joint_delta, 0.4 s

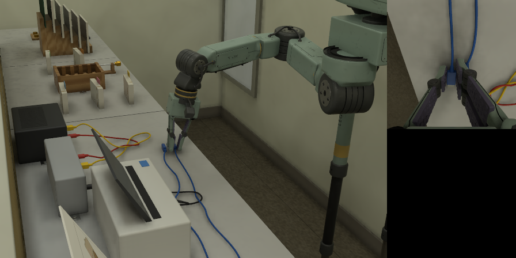R joints 101 96 -89 120 -89 77 -64, 591 -278 23, 20 -2 -98, 98 -10 20, 15. Torso joints 566. Base. Camera 1025 1044 666, -32 -86 -39, -94 34 1

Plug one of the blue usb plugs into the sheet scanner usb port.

R455548533438594584481485
